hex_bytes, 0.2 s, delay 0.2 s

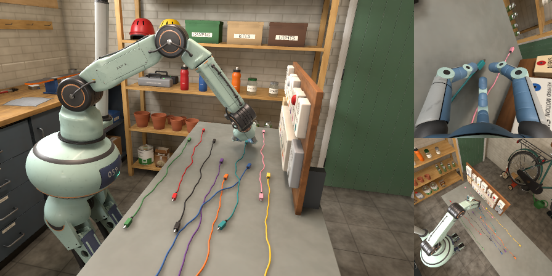R 185 437 1139, 20 62 76, 92 -38 7, 25, tips 0 -20 147, 18 10 146, -18 10 146. Base. Camera 477, 1 36 93, 100 -3 0

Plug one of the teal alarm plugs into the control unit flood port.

7DF7EB86D800800800D1E800800800800800800800800800800800800
